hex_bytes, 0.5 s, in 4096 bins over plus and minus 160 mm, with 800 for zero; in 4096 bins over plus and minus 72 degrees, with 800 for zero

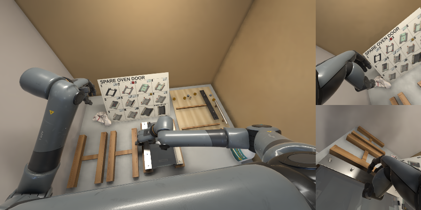R -67 691 213, 2 100 -3, -100 3 2, 16, tips 17 24 108, 26 67 109, 6 45 63, -14 42 57. L -303 426 338, 0 100 0, 14 0 -99, 35, tips 17 -21 123, 26 -72 125, 6 -73 125, -13 -40 66. Base. Camera 720, 0 82 57, 100 0 0

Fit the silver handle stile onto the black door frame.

80080080F800800800D0E7F17A182080086F825800800800800800800800800800800800800A35800800800800800800800800800800800800800800800
